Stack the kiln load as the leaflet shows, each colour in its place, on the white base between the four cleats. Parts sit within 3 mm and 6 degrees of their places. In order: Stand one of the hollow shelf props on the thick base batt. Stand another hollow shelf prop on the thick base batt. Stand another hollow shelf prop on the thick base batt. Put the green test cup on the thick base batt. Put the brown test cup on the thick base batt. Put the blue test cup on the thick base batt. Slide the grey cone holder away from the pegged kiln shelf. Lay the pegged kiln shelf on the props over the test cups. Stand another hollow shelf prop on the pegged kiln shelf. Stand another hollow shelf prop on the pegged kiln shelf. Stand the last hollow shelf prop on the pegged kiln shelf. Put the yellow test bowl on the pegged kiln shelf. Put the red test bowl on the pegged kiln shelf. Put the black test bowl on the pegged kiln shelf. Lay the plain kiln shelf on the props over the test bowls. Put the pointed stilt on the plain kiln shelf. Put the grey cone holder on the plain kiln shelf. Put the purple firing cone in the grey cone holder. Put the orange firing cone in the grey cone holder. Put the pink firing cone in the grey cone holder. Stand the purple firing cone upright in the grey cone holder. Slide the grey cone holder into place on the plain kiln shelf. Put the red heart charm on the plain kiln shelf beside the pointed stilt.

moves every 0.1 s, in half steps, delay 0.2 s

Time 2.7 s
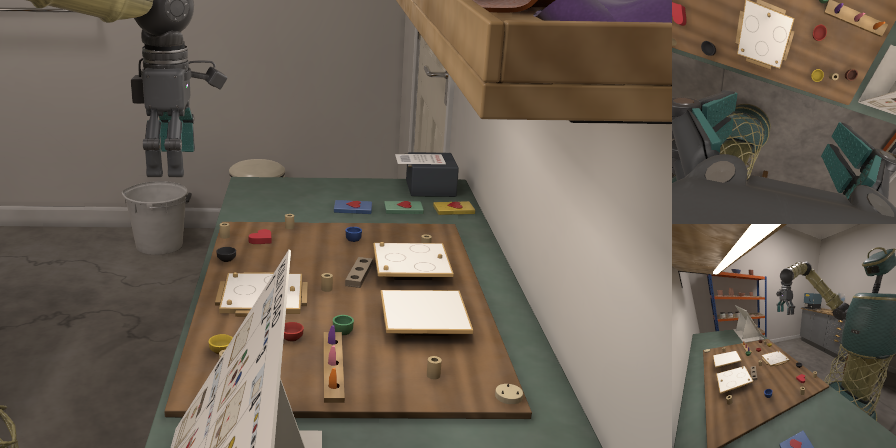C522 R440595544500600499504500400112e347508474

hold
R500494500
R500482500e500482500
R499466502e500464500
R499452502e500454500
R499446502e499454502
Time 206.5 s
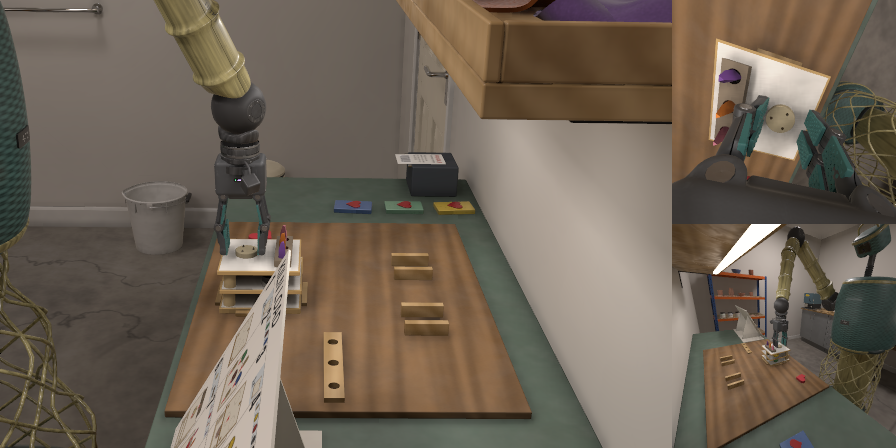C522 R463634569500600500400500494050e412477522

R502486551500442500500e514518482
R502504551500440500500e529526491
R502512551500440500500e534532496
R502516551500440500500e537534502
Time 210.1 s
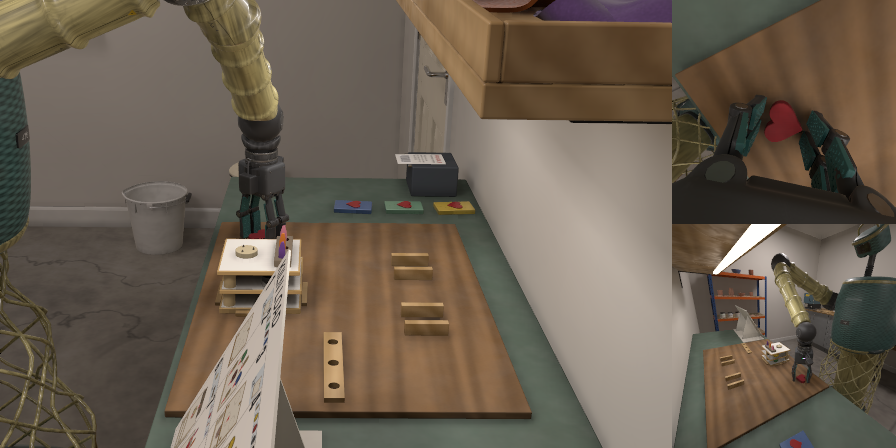C522 R466658628500600500579500439056e450522538

hold
hold
hold
hold
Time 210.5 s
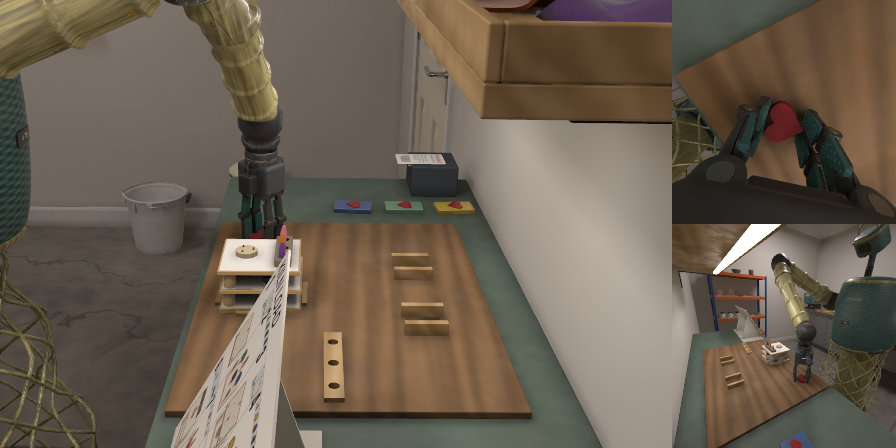C522 R466658628500600500579500439041e450522538

hold
R500476498500502500494
R500450492500508500500
R499428478500526500500e471452466
R497424462500546500500e463444455
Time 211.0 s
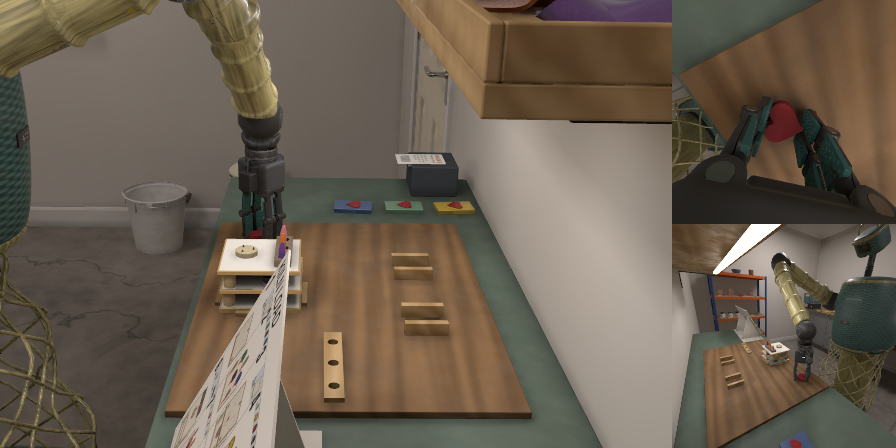C522 R466653628500600500577500437040e448518536

R499438451500556500500e461444458
R498458449500560500500e465450465
R498474449500562500500e469458472
R498482447499562502500e470462476
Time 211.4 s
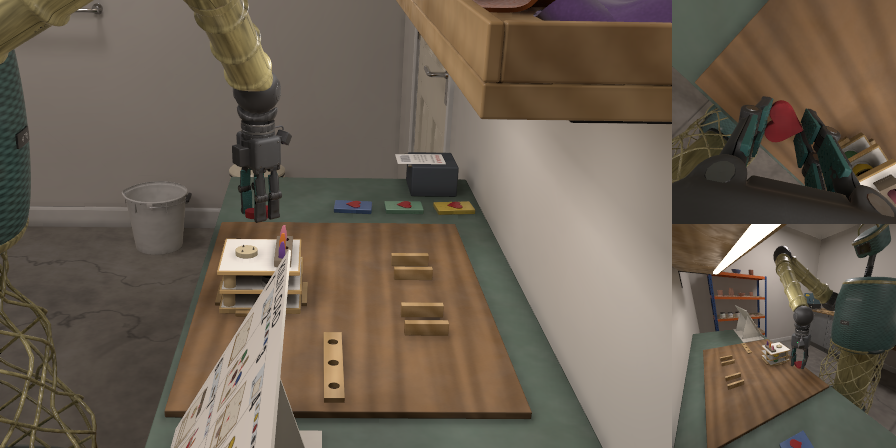C522 R465640618500600501548500412040e440507527

R498484447499562502500e471464480
R498486449500562500500e469464481
R498488449500562500500e468464485
R498488447500562500500e468464487
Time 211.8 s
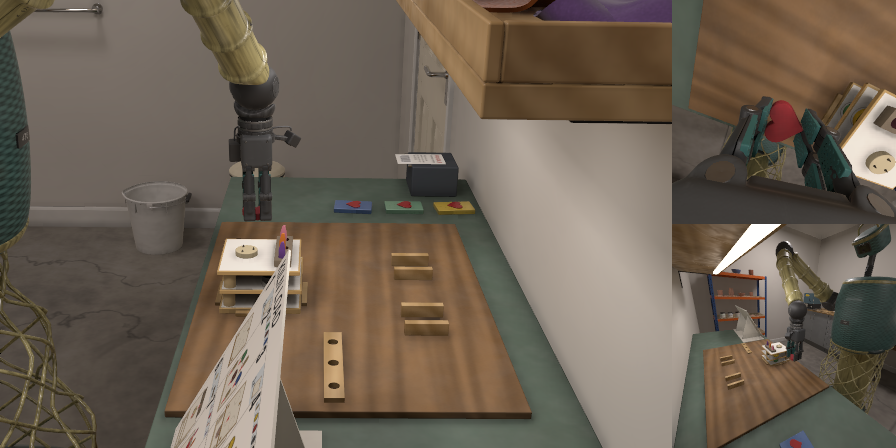C522 R465637607500600501503501400040e433498522

R498488447500562500500e468464487
R498488449500562500500e467466489
R498488447498562500500e468468493
R500488449498562500500
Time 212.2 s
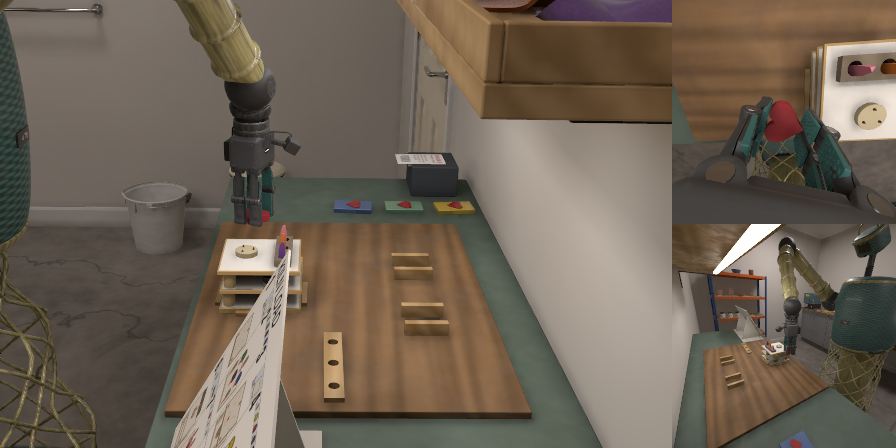C522 R465634595500600501457501410040e426491519

R498488449500562500500
R498488447500562500500e466468496
R498488447500562502500e468472495
R498490447500562502500e469472499
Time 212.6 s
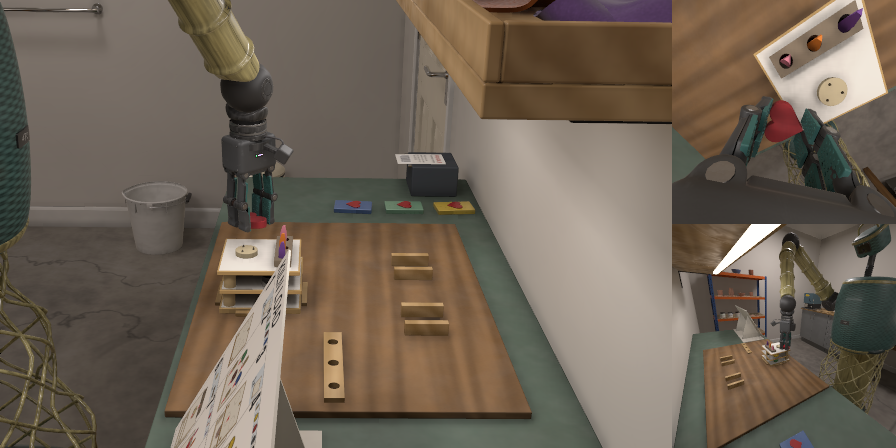C522 R464632584500600500421501439040e419484518

R498492449498560500500e470472505
R499492451498558500500e473474506
R499496459500548500500e479480509
R499502469500536500500e488486509
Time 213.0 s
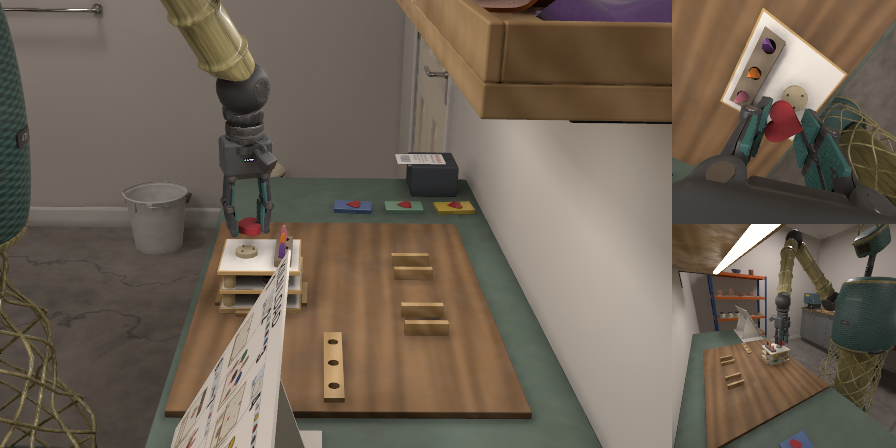C522 R464630574500600500403500474040e414479518

R500508484498520500500e498494511
R501510494498508500500
R500508500
hold
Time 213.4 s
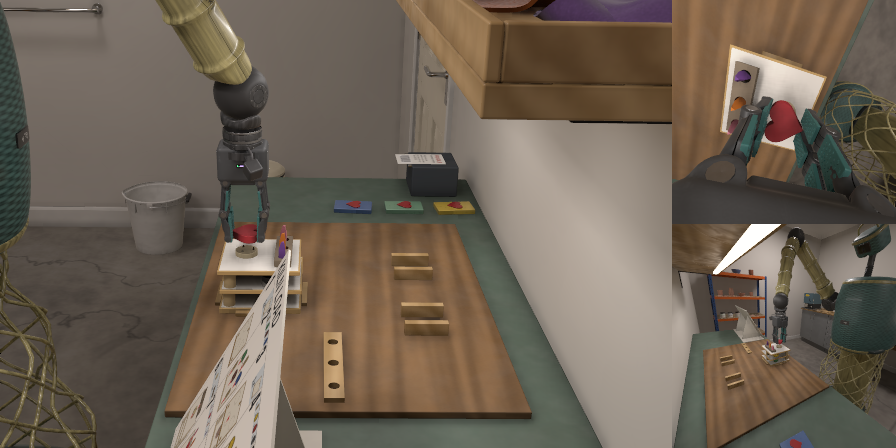C522 R464632568500600500400500497040e412477520

hold
R500500500
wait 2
R500506502
R501512504500502500500
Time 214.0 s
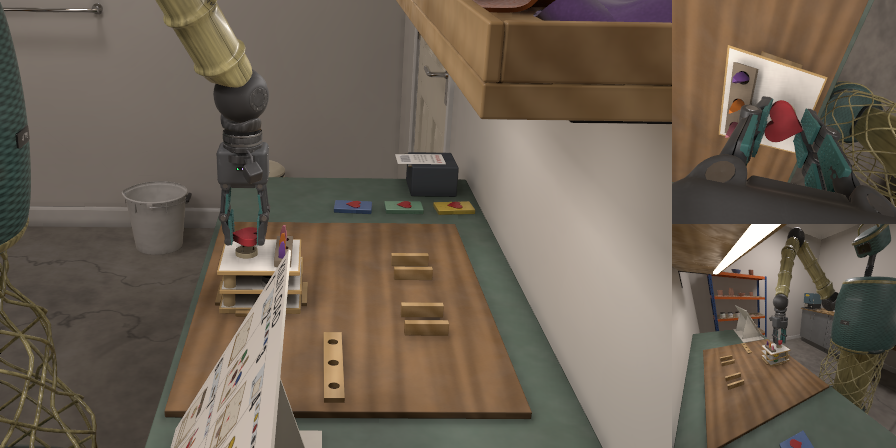C522 R464632568500600500400500497040e412477520

R500512502
R500508500
R498504500
hold
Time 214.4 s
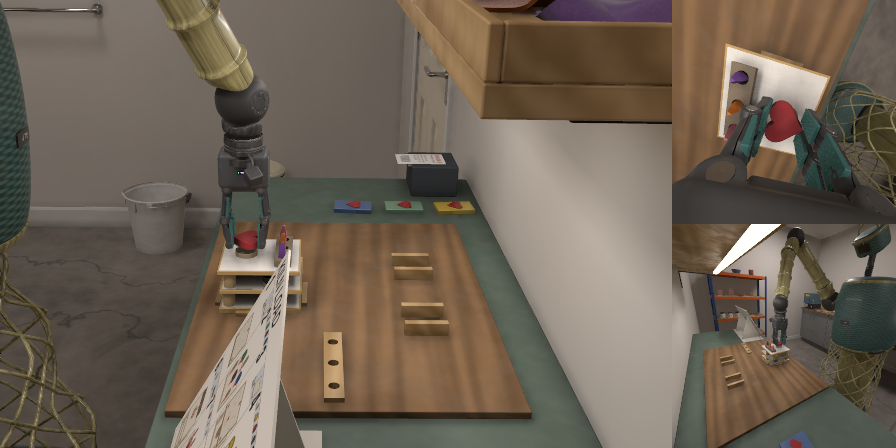C522 R464634569500600500400500498040e414478522

hold
hold
R500500500
R500502500
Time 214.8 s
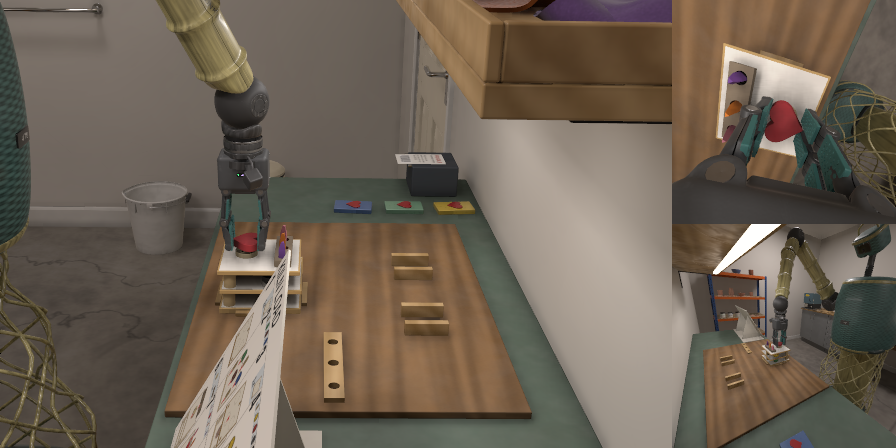C522 R464635569500600500400500498040e414478522

hold
R500502502500500500512
hold
hold
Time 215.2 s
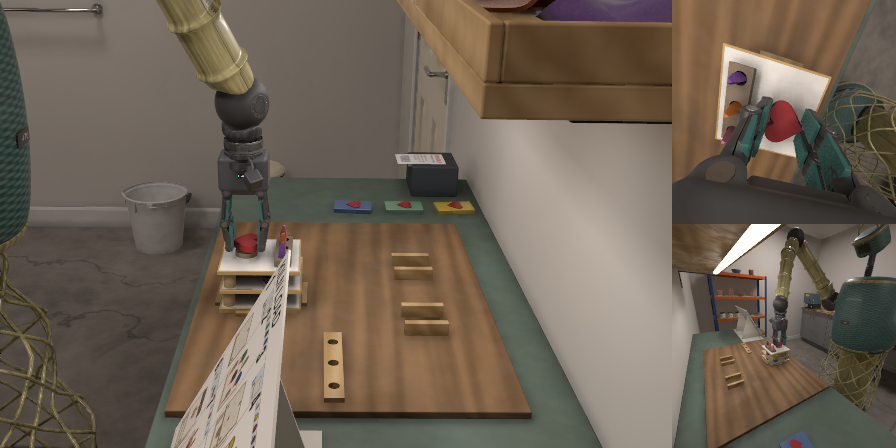C522 R464635569500600500400500498040e414478522

hold
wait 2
R500478500
R498452499e467480473
R486426493e443468458
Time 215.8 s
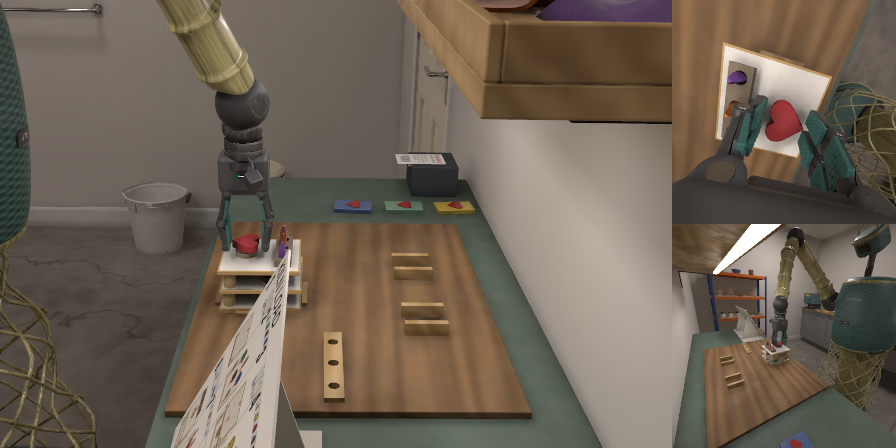C522 R464635569500600500400500498052e413477522

R471416482e426462449
R451422468e415460446
R432438456e409462443
R422450448e404468442
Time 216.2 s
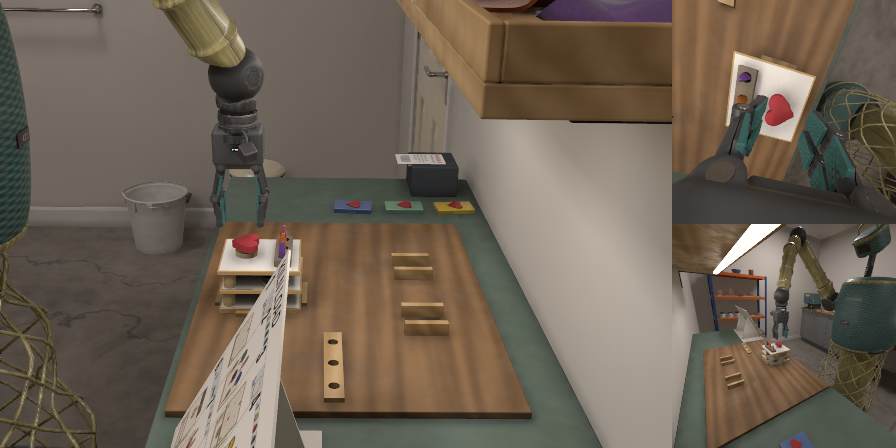C522 R460619566500600500400500498052e398470512

R420458447e404474442
R427466453e414480448
R442472462
R463484476
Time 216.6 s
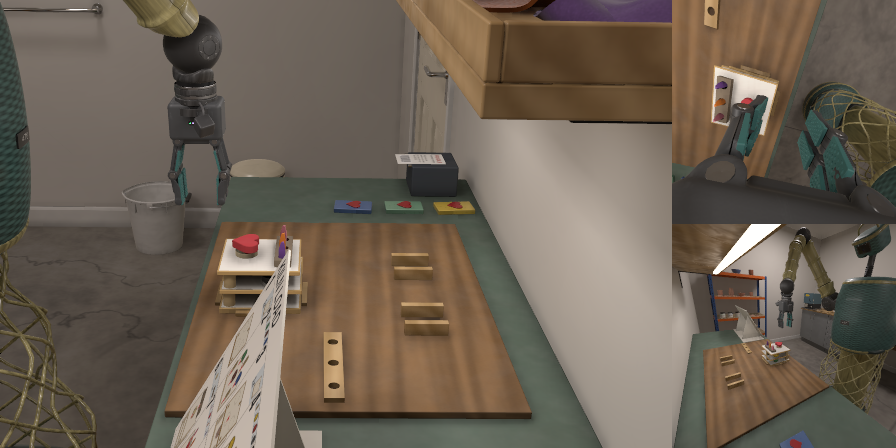C522 R444609555501600500400501498052e378464500

R481492488
hold
hold
R500500500500500500500
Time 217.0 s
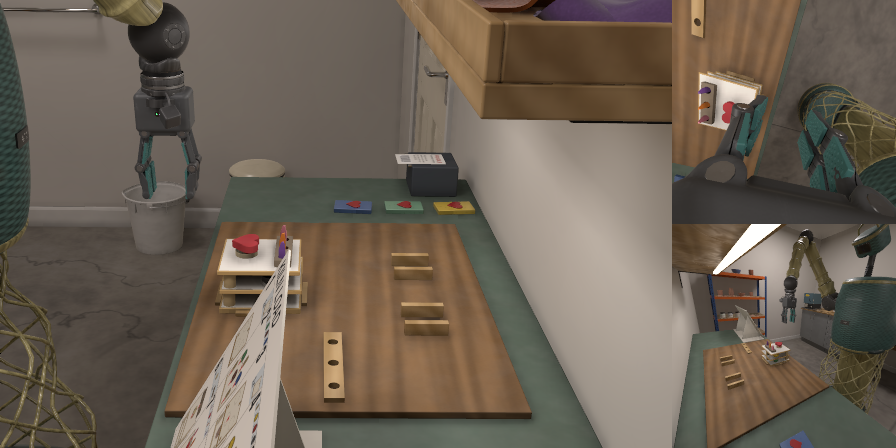C522 R437605550500600500400500498052e371463496

hold
hold
hold
hold
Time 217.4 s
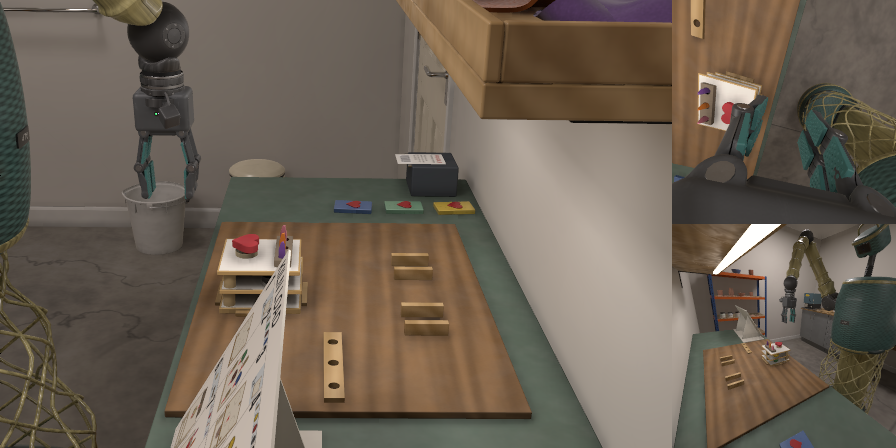C522 R437605550500600500400500498052e371463496

hold
hold
hold
hold
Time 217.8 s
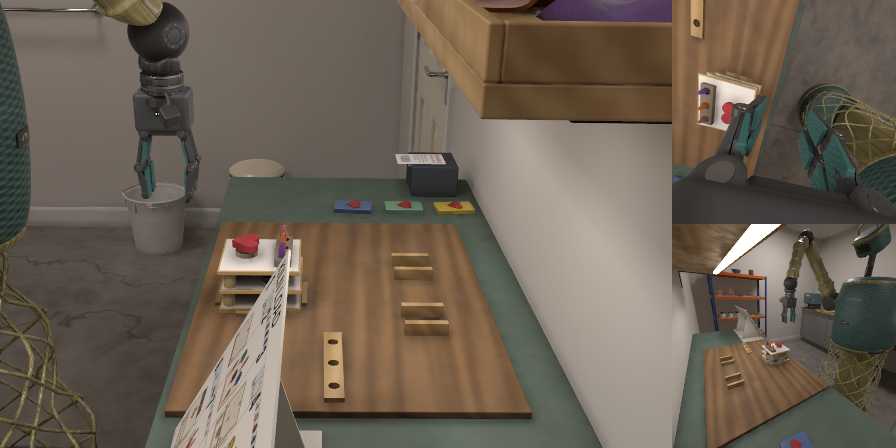C522 R437605550500600500400500498052e371463496

hold
hold
hold
hold
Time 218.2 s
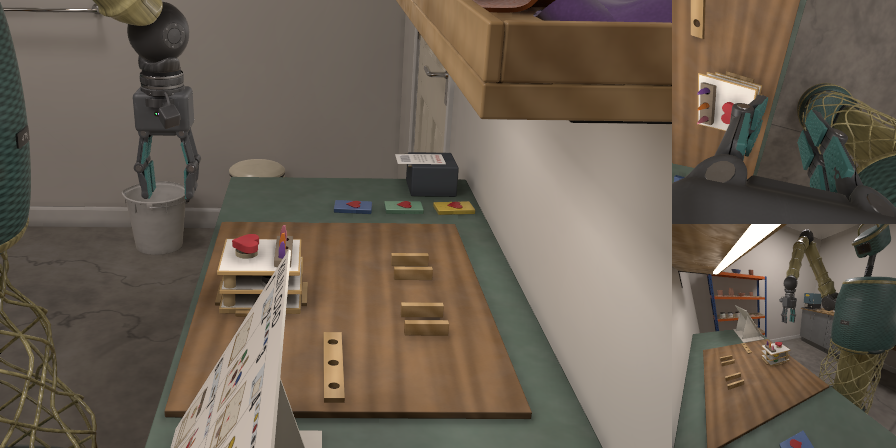C522 R437605550500600500400500498052e371463496

done
